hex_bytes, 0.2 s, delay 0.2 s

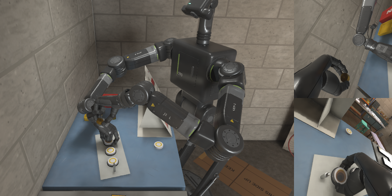R -180 728 847, -6 100 2, 97 6 -23, 42, tips 15 18 124, 24 75 125, 6 75 125, -10 41 60, -22 40 55. L -164 468 661, -43 90 -11, 78 30 -55, 18, tips 15 -29 124, 24 -62 125, 6 -63 124, -10 -43 56, -22 -42 51. Base. Camera 750, 1 49 87, 100 -3 0

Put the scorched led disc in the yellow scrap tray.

8557A666581A7BF8B5BAD7FF81D7F48017F28028007E87F88018057ED800800800800800800800800800F84800800800800800800800800800800800800800800800800800800
